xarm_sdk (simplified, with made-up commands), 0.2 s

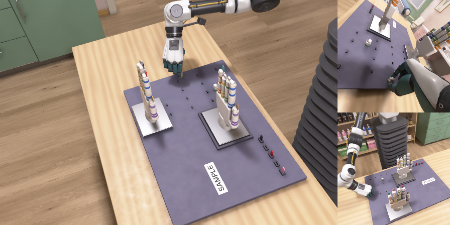R 482 -459 881, 0 0 -100, 57 82 0, 6, tips 15 32 125, 16 62 126, 6 44 74, -10 40 66, -22 39 60. Base. Camera 921 407 1783, -26 -60 -76, -87 49 -9
arm.set_servo_cartesian([481.6, -459.1, 881.1, 179.8, -0.1, 145.4])
arm.set_gripper_position(53)
arm.move_thumb(15.1, 31.9, 124.8)
arm.move_index(15.6, 62.3, 125.6)
arm.move_middle(6.3, 43.6, 74.3)
arm.move_ring(-10.2, 39.9, 66.2)
arm.move_little(-21.6, 38.6, 59.7)
base.move(0.0, 0.0, 0.0)

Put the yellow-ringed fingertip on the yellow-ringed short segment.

arm.set_servo_cartesian([481.5, -459.2, 881.2, 179.8, -0.1, 145.4])
arm.set_gripper_position(0)
arm.move_thumb(15.1, 37.9, 124.8)
arm.move_index(15.6, 57.3, 125.6)
arm.move_middle(6.3, 43.6, 74.4)
arm.move_ring(-10.2, 39.7, 66.2)
arm.move_little(-21.3, 38.6, 59.7)
base.move(0.0, 0.2, 0.0)
